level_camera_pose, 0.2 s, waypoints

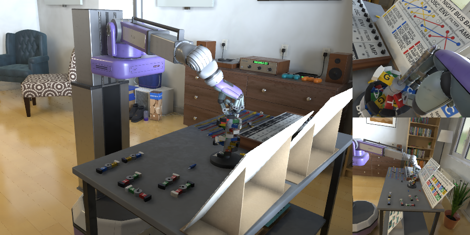R 202 325 1067, 5 99 12, 100 -4 -9, 8, tips 14 36 122, 23 60 122, 6 59 123, -8 29 64, -17 31 57. Base. Camera 525, 1 31 95, 100 -3 0
R550581517505599512600496491008t500500500i500500500m500500500r500500500l500500500 B500500500

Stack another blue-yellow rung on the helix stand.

R550582517505599512600496491000t501516494i499493498m499490495r500500498l501500501
